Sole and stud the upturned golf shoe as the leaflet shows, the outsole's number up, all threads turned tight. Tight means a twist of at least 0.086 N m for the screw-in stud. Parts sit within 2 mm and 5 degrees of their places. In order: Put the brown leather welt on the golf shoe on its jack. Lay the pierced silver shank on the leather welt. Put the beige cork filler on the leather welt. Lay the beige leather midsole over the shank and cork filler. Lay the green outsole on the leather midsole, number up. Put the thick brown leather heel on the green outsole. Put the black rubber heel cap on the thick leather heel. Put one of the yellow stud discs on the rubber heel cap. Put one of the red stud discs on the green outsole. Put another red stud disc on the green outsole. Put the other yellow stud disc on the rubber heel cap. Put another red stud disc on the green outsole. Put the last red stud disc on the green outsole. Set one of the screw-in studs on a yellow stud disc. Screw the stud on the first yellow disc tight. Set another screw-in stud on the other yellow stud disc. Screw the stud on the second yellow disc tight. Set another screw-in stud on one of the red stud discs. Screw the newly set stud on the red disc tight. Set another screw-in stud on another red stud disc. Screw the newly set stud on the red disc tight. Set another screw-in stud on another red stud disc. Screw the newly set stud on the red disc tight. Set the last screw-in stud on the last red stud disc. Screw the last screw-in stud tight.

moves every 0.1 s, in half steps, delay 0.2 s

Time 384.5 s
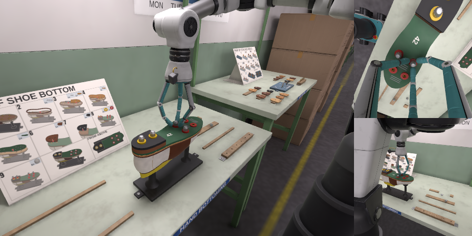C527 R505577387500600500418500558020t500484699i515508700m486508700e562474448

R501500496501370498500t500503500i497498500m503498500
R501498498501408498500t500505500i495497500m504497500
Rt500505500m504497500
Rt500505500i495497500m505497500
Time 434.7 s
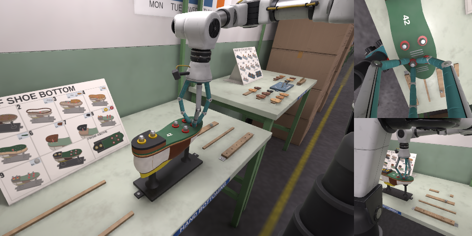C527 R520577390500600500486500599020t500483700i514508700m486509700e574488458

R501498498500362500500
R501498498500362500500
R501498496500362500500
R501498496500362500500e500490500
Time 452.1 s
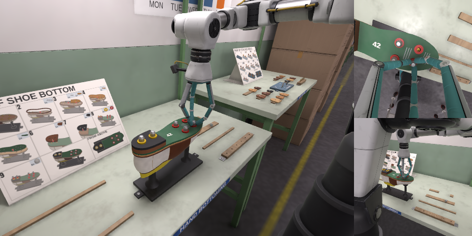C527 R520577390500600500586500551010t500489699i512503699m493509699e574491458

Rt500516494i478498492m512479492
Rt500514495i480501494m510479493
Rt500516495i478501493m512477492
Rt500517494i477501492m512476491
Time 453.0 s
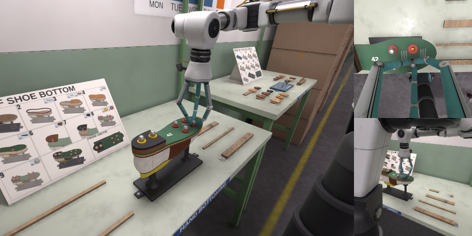C527 R520577390500600500597500524009t500489699i510502698m492509699e575492459

R502498494500552500500
hold
hold
hold
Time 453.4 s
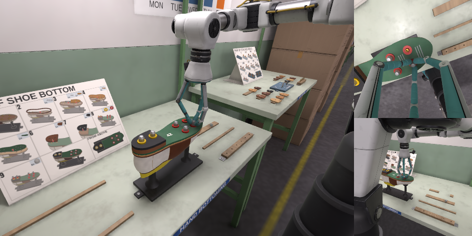C527 R520577390500600500599500487009t500489699i510502698m492510699e575492459

hold
R502496494500526500500
R502496494500550500500
R502496494500570500500
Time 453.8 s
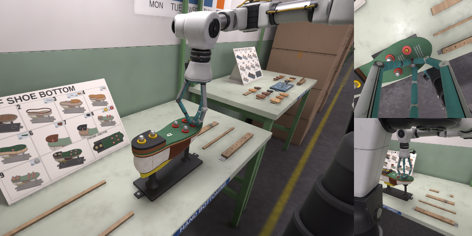C527 R520577390500600500599500486009t500489699i510502698m492510699e575492459

R502498494500572500500
R502498494500552500500
hold
R500496494502510501500
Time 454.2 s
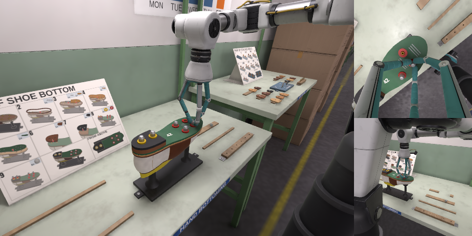C527 R520577390500600500587500451009t500489699i510501698m493510699e575493459

hold
hold
hold
Rt501512496i485497495m512486494
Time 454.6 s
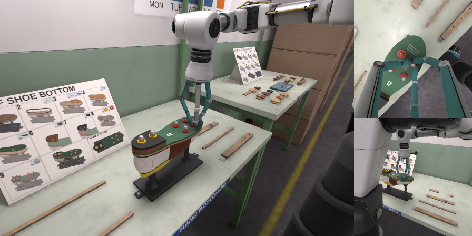C527 R520577390500600500583501445009t500489699i510501698m494510699e575494458

Rt500504499i494501499m503493499
Rt500499500i500501500m499500500
R501498496t500499500i500502500m497500500
Rt500498500i501502500m497500500
Rt500498500i501503500m497500500
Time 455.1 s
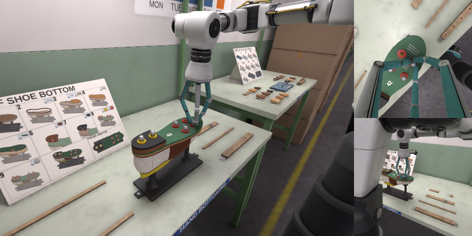C527 R520577390500600500583501444012t500488699i512500699m494511699e575494458

Rt500495500i503505500m495501500
Rt500495500i503507500m494500500
Ri502506500m494499500
Rm496498501
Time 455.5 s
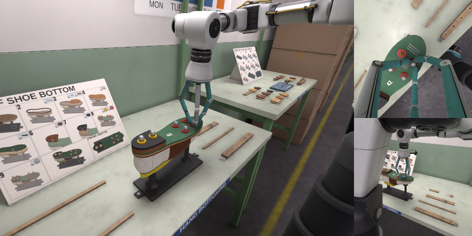C527 R520577390500600500583501444019t500484700i515504699m489512699e575494458

R501494498t500497500i502503501m496499501
R503474499t500493500i506504500m493502500
R503452503e511472512
R513438523500506500500m496502500e528462524
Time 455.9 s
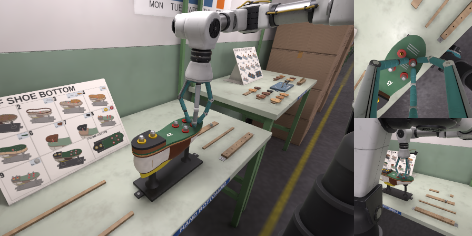C527 R520576390500600500583501444027t500480700i517510699m483510700e575493458

R526438550500512500500i501501500
R540460583500520500500
R550484605500526500500
R555510617501532498500
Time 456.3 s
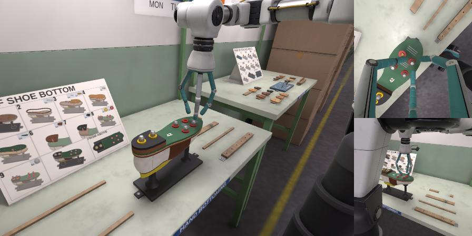C527 R522568393499600500581501442038t500474700i522512699m478513700e578488461

R556526617501536498500
R555534615501540498500
R554540612500540500500
R552542612500542500500e610510525
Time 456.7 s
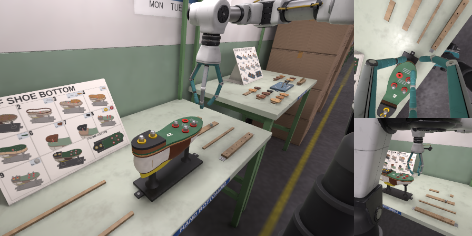C527 R531569415500600500568500427038t500474700i522513699m478513700e601489473

R552546612500542500500e609504521
R552552612500544500500
R551556609502542501500
R550564605502542501500
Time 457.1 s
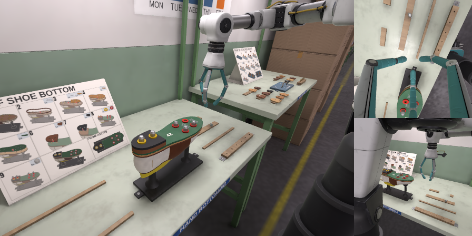C527 R540577435500600499548500412038t500474700i522513699m478513700e620490477

R547570600502540501500
R545580595500538500500
R541588587500534500500
R534596570502528501500
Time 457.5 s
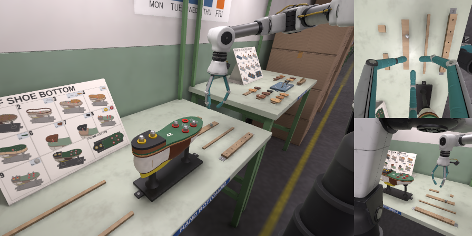C527 R547586451500600500528500404038t500474700i522513699m478513700e630492477

R527596553502524501500
R517586531e497522497
R510568516502508501500
R503542503
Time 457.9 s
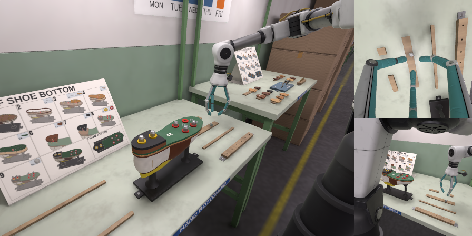C527 R554605465500600500509500400038t500474700i522513699m478513700e635497476

hold
R501502498
hold
hold
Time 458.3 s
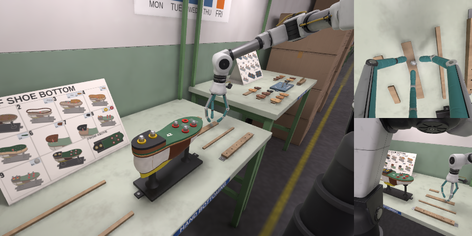C527 R555612467500600500507500400038t500474700i522513699m478513700e634499476

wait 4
R494506500500498500500t500505500i496498500m505497500
R489514503
R489522503500496500500t500505500
R493526502t500503499i497498499m503498499
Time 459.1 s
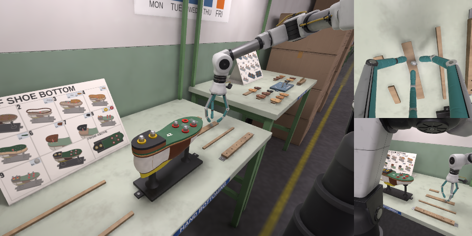C527 R554613467500600500507500400033t500477700i520512699m480511700e632499476

R499526497t500506498i493496498m507496497
R501524498t500500501i499500501m499500500
R501516498t500498501i501501501m498501501
hold
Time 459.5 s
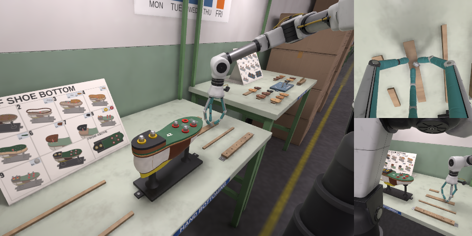C527 R553617468500600500509500400023t500482699i516509698m485509699e631501476

hold
Rt500503500i498499500m502499500
Rt500509500i493496500m507496500
Rt500502499i498498499m503499499
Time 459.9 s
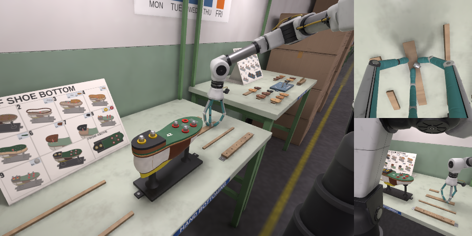C527 R553619468500600500509500400026t500480700i517510699m483509699e630502476

Rt500505498i493496498m508496498
R501496496t500504498i493496497m507496497
R501488496t500505499i493497498
R501480496
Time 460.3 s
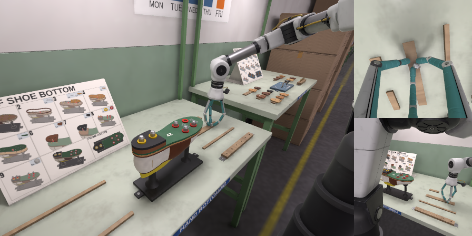C527 R553619468500600500509500400015t500486698i513507699m488506699e630502476

R501470498m506499499
R501466498
R501470498
hold
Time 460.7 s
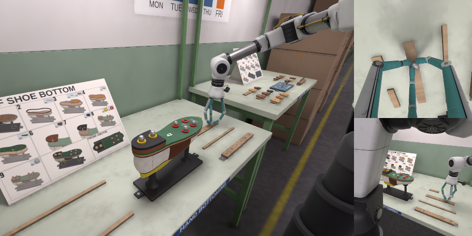C527 R553616468500600500509500400012t500490698i513506698m488504699e631500476

hold
hold
hold
hold
hold
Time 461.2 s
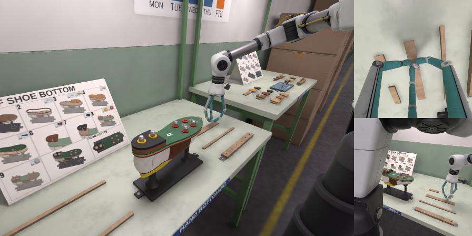C527 R553614468500600500509500400012t500490698i513506698m488504699e632500476

R497476491498494499500
R492454485494484498500
R483432474487466500500
R479426462481446500500
R473426453476432503500
R471432448473426506500e485492501
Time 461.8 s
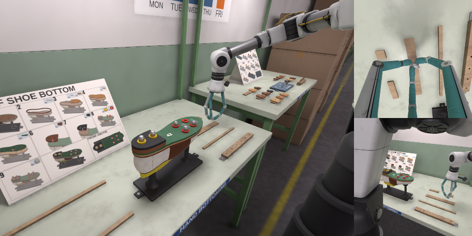C527 R551606465500600496521496402012t500490698i513506698m488504699e632498476

R469442446472424510500e477494501
R469448448471424512500
R471454448470424515500
R470456450469426517500
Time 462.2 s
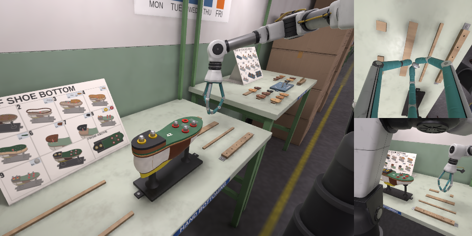C527 R547596457501598483555485418012t500490698i513506698m488504699e630496477

R471458448470426522500
R472460451469428524500
R472464451470428528500
R472466451469430530500
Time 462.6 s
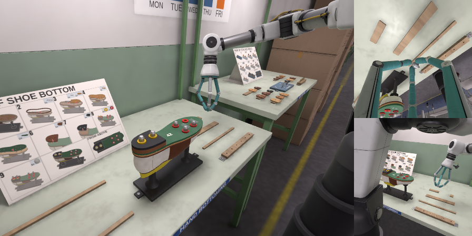C527 R541588446504594465589481458012t500490698i513506698m488504699e624498476

R472466451468430534500
R472468451467432536500
R472468451468434540500
R472470451467436542500
